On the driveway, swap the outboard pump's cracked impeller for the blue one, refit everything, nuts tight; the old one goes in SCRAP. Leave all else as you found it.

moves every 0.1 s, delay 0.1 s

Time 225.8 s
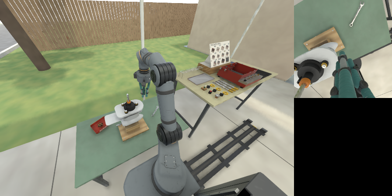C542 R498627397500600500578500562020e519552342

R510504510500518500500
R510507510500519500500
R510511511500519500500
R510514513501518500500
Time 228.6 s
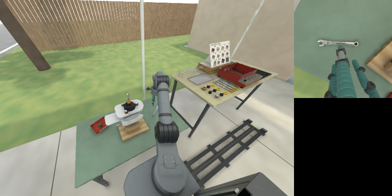C542 R524687431500600499524499403050e525589379

R507526510501514500500
R507528509501510500500
R505523506501506500500
R502516503
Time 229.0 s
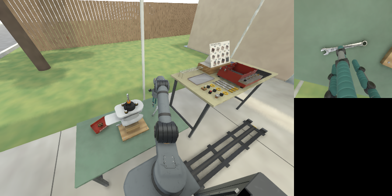C542 R526698435500600500504500400050e527599382

R501508501
hold
R500500500
hold
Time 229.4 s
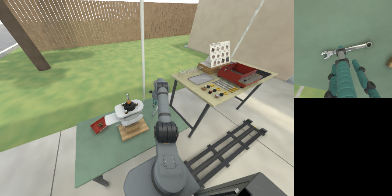C542 R527701436500600500504500400050e527601383

hold
hold
R499505499500499500500
R497511497
R495519495499499500500
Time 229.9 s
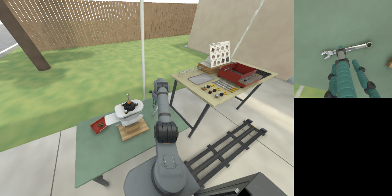C542 R526703436500600500505501400050e526601383

R495524494499498500500
R497521496
R499515499
R500510500
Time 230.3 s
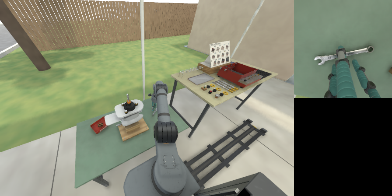C542 R525712434500600499506499400050e525607384

R500507500
hold
R500501500
hold
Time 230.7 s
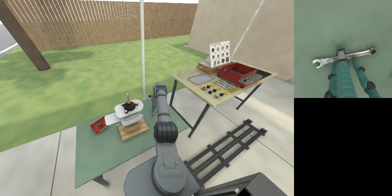C542 R525714434500600500506500400050e525608384

hold
R500501500500500500460
R500501500500500500460
R500501500500500500460
R499501501501500500460
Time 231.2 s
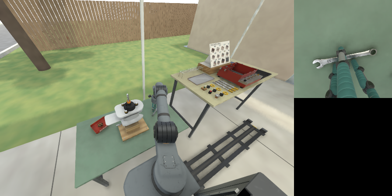C542 R525714433500600499506499400037e525608384

R499501501501500500463
R500500501
hold
hold
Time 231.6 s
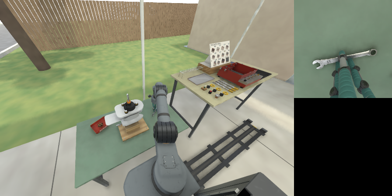C542 R525714434500600500506500400022e525607384

hold
hold
hold
hold
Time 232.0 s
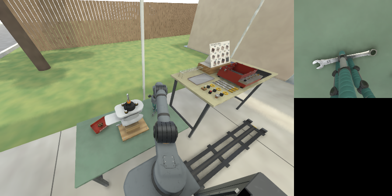C542 R525714433500600500506500400021e525608384

R500494500500498500500
R500487499500494500500
R500476497500489500500
R500467493499485500500
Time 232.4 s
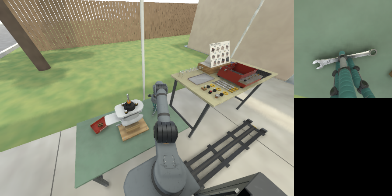C542 R525707433500600501518501402021e525602383

R500461488499483500500e505464490
R500461485499482500500
R500462484499481500500
R499462483499482500500
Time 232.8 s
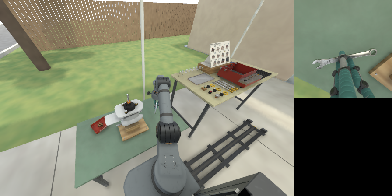C542 R525692427500600501542501409021e526585377

R500462482499482499500
R500462481499481500500
R500462481499481500500
R500463481499481500500
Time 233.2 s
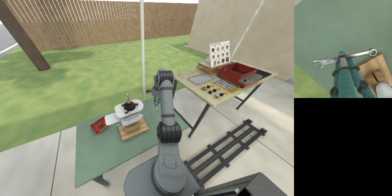C542 R524675419500600501565501424021e527571368

R500463481499481499500
R500464481499482500500
R499464481499482500500
R499463481499481500500
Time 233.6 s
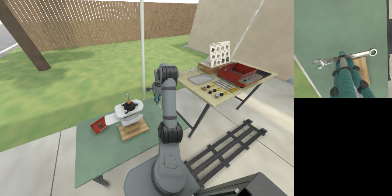C542 R524659411500600501584501446021e528560357

R498464481499481499500
R498465480499482499500
R496465480499482500500
R496465480499481500500
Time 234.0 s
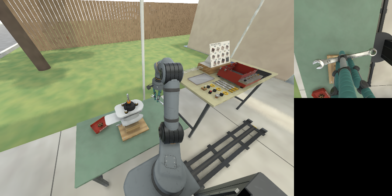C542 R523643403500600501596500471021e529553345

R495470482499482500500
R495476484499483500500
R495483489499483500500
R496488492499482499500
